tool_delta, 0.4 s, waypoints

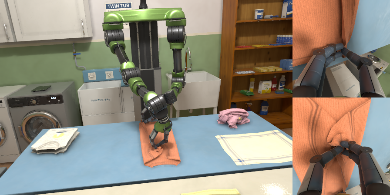R 18 574 953, -35 94 -3, -91 -34 -24, 0, tips 0 -4 141, 12 6 144, -12 6 144. L -44 579 1285, -52 85 -4, -85 -52 -7, 0, tips 0 8 144, 12 -3 146, -12 -3 145. Base. Camera 1458, -2 31 95, 100 6 0

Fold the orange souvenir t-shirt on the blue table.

R500500500500500500536t500478504i500519502m500519502 L500500500500500500537t500519501i500477500m500478501 B500500500
